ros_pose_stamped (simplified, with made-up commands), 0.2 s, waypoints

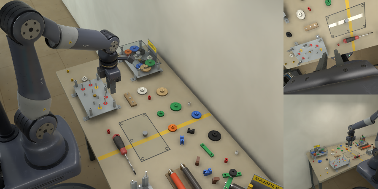R 372 102 1032, -1 0 -100, 0 -100 0, 25. Base. Camera 78 -800 1907, 31 65 -70, 90 -44 -1
pose: {position: {x: 0.3719, y: 0.1016, z: 1.0318}, orientation: {x: 1.000, y: 0.002, z: -0.003, w: 0.000}}
gripper: {position: 0.0255}
base: {forward: 0.0000, left: 0.0000, turn_left: 0.000}

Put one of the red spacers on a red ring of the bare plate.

pose: {position: {x: 0.3711, y: 0.0996, z: 1.0384}, orientation: {x: 1.000, y: 0.002, z: -0.003, w: 0.000}}
base: {forward: 0.0000, left: -0.0001, turn_left: 0.000}
